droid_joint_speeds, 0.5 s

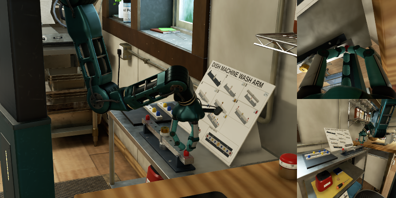R joints 59 9 109 42 -105 114, 320 -263 89, 1 0 -100, -93 -38 -1, 9, tips 0 -13 151, 11 6 151, -12 7 151. Torso joints 776. Base. Camera -440 -1240 621, 51 81 -29, 85 -53 1

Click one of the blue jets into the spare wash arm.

[-0.64, -0.09, 0.30, -0.07, 0.02, 0.35, 0.84, 0.000, -0.012, 0.001, 0.009, 0.006, 0.002, -0.009, 0.006, 0.002, 0.000, 0.000, 0.000, 0.000]
